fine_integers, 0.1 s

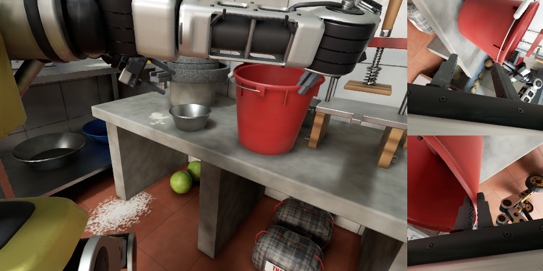R 250 -648 252, 33 31 -89, -90 -18 -40, 8. L 351 -273 249, 7 -87 -48, 1 -48 88, 56. Camera -351 -269 395, 90 -16 -42, -16 -99 3
24969,-64783,25205,-21108,16410,-940,786,35051,-27293,24948,20730,515,703,5574

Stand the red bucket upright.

26831,-65881,24857,-21009,16194,-451,5,35069,-27420,24920,20727,505,697,5574
